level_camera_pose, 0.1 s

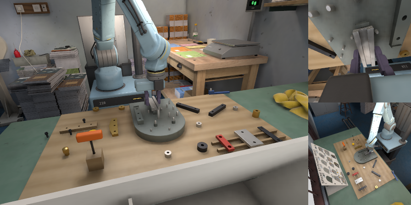R 0 284 590, 0 100 0, -97 0 -22, 32. Camera 349, -2 44 90, 100 4 0
R500571398500600500403500478032

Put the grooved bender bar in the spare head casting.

R500571398500600500403500478000
